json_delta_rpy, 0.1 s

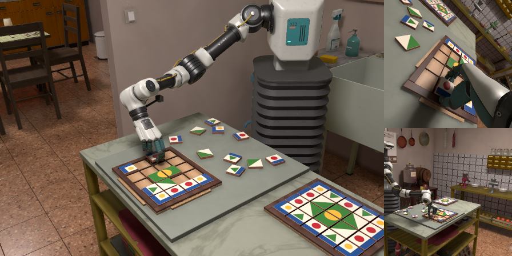R 475 -549 50, 0 0 -100, 77 64 0, 46, tips 15 16 124, 24 77 126, 7 77 125, -10 42 56, -22 42 51. Base. Camera 1665 -304 751, -89 -8 -45, -7 100 -3

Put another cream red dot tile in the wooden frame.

{"arm": {"grip": 0.33}}
